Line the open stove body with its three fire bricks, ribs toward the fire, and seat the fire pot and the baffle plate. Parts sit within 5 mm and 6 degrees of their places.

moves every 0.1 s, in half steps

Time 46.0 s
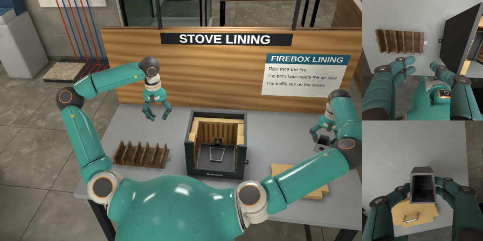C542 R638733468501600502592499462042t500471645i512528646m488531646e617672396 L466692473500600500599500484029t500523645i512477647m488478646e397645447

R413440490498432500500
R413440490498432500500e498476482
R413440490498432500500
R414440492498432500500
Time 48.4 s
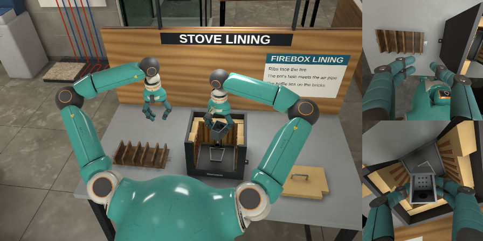C542 R526706465500600500412500548042t500471645i512528646m488531646e590655426 L466692473500600500599500484029t500523645i512477647m488478646e397645447

R491594506500442500500e508548525
R498594507500452500500e511548520
R500590508500462500500e508542517
R500578508500478502500e506536515
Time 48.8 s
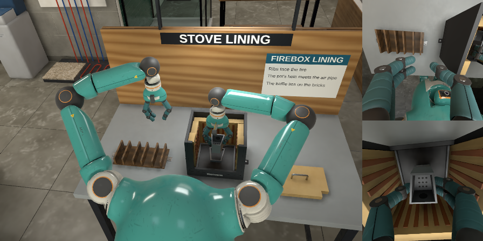C542 R525726467500600500401500517042t500471645i512528646m488531646e591665431 L466692474500600500599500484029t500523645i512477647m488478646e397645447

R501566506500490502500e504528509
R501548506i500481495e500522508
R501530504
R499510502
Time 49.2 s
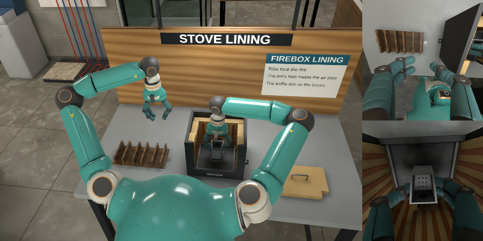C542 R525736468499600500401499515042t500471645i512528646m488531646e592670432 L466692473500600500599500484029t500523645i512477647m488478646e397645447

hold
hold
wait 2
R500498502
R501500504
